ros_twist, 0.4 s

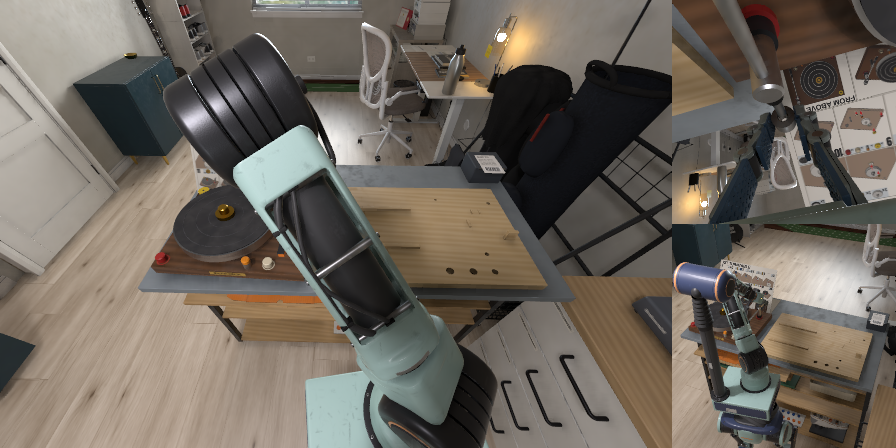R 685 151 129, 69 -14 -71, 19 98 0, 27. Base. Camera -2 125 641, 66 -9 -74, -14 -99 0

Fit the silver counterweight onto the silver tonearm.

twist: {linear: {x: 0.001, y: 0.002, z: -0.004}, angular: {x: 0.00, y: 0.00, z: 0.00}}
gripper: {position: 0.017}
cmd_vel: {linear: {x: 0.000, y: 0.000}, angular: {z: 0.000}}
